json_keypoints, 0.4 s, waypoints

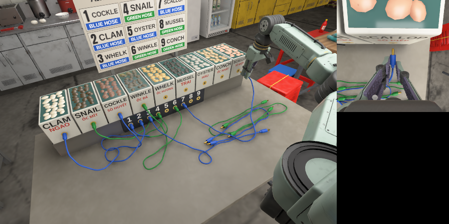R 748 -434 130, 21 0 -98, 0 -100 0, 14. Base. Camera 213 266 608, 68 -31 -67, -47 -88 -6
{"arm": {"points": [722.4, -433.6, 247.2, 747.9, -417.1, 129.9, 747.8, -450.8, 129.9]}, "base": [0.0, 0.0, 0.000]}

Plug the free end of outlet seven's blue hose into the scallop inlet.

{"arm": {"points": [744.2, -432.9, 246.7, 771.0, -423.2, 129.7, 771.0, -443.2, 129.7]}}
